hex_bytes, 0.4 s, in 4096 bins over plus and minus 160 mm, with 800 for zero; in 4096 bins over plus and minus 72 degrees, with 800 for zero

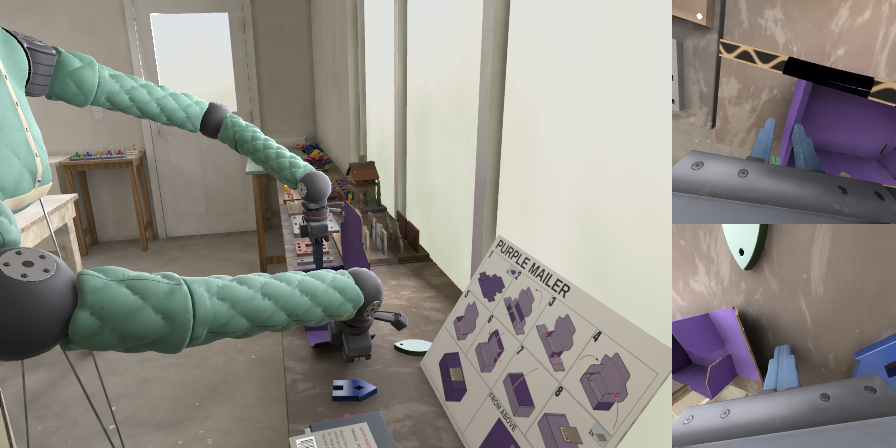R 6 544 865, -9 88 46, 18 47 -87, 0. L -67 482 1236, 0 100 -1, 20 -1 -98, 26. Base. Camera 560, -1 29 96, 100 4 0

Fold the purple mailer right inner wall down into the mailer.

7FA5E58EA801803806FFF8027FD803800800800C2D800800800
